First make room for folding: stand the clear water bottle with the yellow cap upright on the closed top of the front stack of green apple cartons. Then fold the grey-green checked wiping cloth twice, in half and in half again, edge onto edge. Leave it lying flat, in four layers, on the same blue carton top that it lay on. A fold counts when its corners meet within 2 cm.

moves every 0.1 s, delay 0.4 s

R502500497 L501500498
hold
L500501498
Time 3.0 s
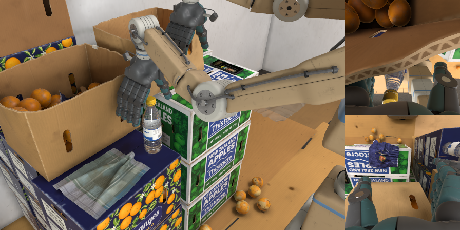C534 R511609518500600500431500428156t500404681i543593684m514593684r486593684l457593684e588557489 L475637472499600500570500572157t500597680i543407683m514407683r486407683l457407683e525597409

R503501498
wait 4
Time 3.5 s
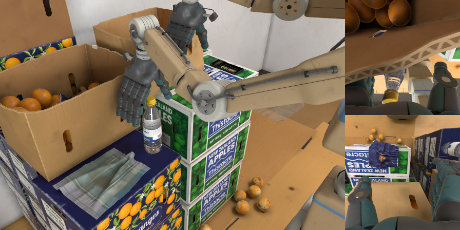C534 R511609518500600500431500428156t500404681i543593684m514593684r486593684l457593684e588556489 L475638472499600500570500572157t500597680i543407683m514407683r486407683l457407683e525597409

hold
R504501500 L501499497501500501500t500499500i500501500m500501500r500501500l500501500
R511506513500500501500 L502493491506502505500t500494500i500506500m500506500r500506500l500506500
R520512528499500501500 L504487485512503509500t500488500i500512500m500512500r500512500l500512500
R527516537498501501500 L506483480515504511500t500488500i500512500m500512500r500512500l500512500
R529516540498501501500 L506481477517506512500t500489500i500511500m500511500r500511500l500511500
R531518540 L505479474518509511500t500490499i500511500m500511500r500511500l500511500
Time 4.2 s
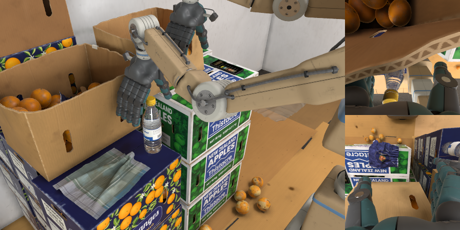C534 R512609519500600500431500428156t500404681i543593684m514593684r486593684l457593684e589558490 L475637472498600502570500571157t500596680i543407684m514407684r486407684l457407684e526600406

R533518539500500501500 L505478472518513510500t500490500i500511500m500511500r500511500l500511500
R535518538 L506480469518516510500t500490500i500511500m500511500r500511500l500511500
R537517537 L507484468518517509500t500490500i500504500m500504500r500504500l500504500
R538516534 L507492468519516509500t500497500i500504500m500504500r500504500l500504500
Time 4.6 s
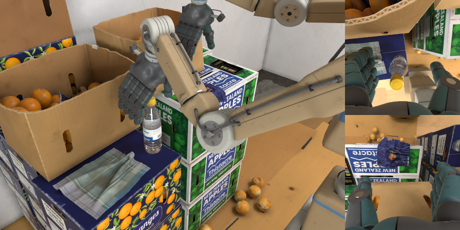C534 R522615536498600497430497428156t500404681i543593684m514593684r486593684l457593684e597566501 L477629464481595525576498565137t500583681i543421684m514421684r486421684l457421684e528614386

R540517533 L507501468520514508500t500497500
R541517531501500499500 L508511467521512508500t500500499i500499500m500499500r500499500l500499500
R542516530502500498500 L507518467522511508500t500493500i500502500m500502500r500502500l500502500
R541514527 L507521468521510507500t500499500i500501500m500501500r500501500l500501500
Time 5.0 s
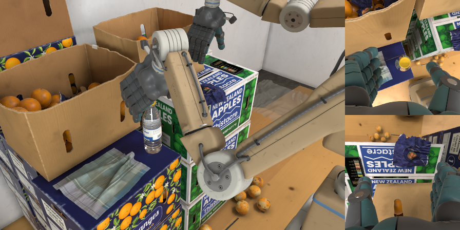C534 R537623553497600497431496428156t500404681i543593684m514593684r486593684l457593684e607575510 L480620452476582553589496546116t500573681i543431684m514431684r486431684l457431684e526614349

R539513524502500499500 L506521469520509507500t500496500
R533511519502499499500 L504519473517507506500t500486500i500506500m500506500r500506500l500506500
R520507510 L500512482510503504500t500496500i500501500m500501500r500501500l500501500
R505501502501500499500 L498505493t500489500i500505500m500505500r500505500l500505500
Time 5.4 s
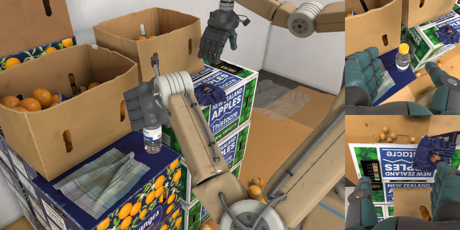C534 R554630568499600498431498428156t500404681i543593684m514593684r486593684l457593684e619582517 L484625440480560578596497527112t500570681i543432684m514432684r486432684l457432684e536604313

Lt500506500i500498500m500498500r500498500l500498500
hold
R501500497
L500500498
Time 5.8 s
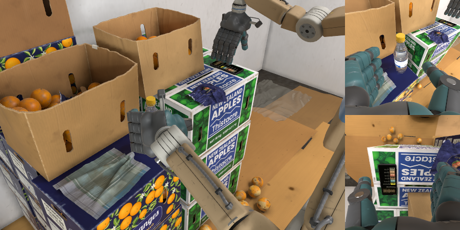C534 R565633575499600499431499427156t500404681i543593684m514593684r486593684l457593684e625585520 L486630432483542589598501519102t500564681i543436684m514436684r486436684l457436684e544602304

L500501497
L500502496
hold
hold
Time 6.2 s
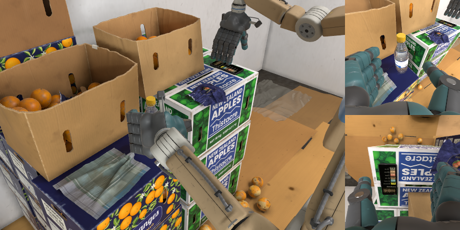C534 R565633575500600500431500428156t500404681i543593684m514593684r486593684l457593684e624585520 L485630432483542589598500519108t500568681i543434684m514434684r486434684l457434684e544602304

hold
R500503498 L500503498
R500509498e498503502 L500509498e498510503
R501515498e498510502 L499516498e497516503
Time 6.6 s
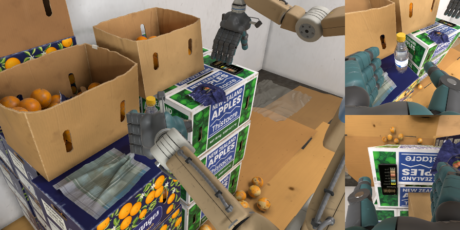C534 R565633575500600500431500428156t500404681i543593684m514593684r486593684l457593684e624585520 L485631431483542589598500519109t500569681i543434684m514434684r486434684l457434684e544602303

R501515498e498511502 L499516498e496516502
R500507498e498504502 L500508498e497509502
hold
R501499498
hold
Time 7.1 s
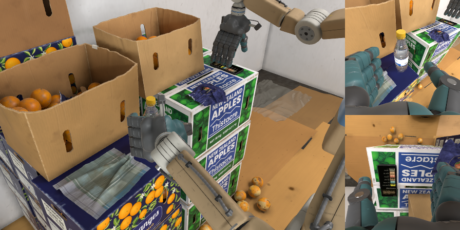C534 R565638575500600499431500428156t500404681i543593684m514593684r486593684l457593684e624590520 L485635431483542589598500519109t500569681i543434684m514434684r486434684l457434684e544607304

hold
L497510507504500501500
L495519516509500501500t500495500i500506500m500506500r500506500l500506500
L495523521511500501500t500490500i500511500m500511500r500511500l500511500
